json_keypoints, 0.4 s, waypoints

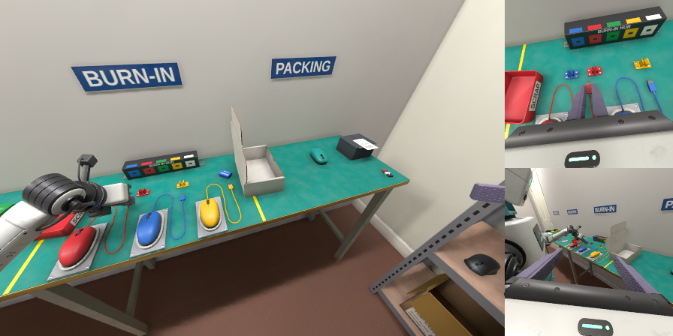R 262 -313 1115, 40 90 -18, 86 -44 -26, 128. L 530 409 843, 60 19 -78, 30 -95 0, 14. Camera 155 -1 1279, 78 -1 -62, -1 -100 0
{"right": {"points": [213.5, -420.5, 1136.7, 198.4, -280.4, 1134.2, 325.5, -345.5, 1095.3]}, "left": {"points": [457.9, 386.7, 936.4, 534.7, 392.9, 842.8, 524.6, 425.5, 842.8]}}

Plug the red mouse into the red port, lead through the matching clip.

{"right": {"points": [213.9, -420.4, 1136.6, 199.0, -280.2, 1134.1, 326.0, -345.5, 1095.1]}, "left": {"points": [530.2, 385.6, 940.1, 604.9, 398.5, 846.6, 599.0, 417.6, 846.6]}}
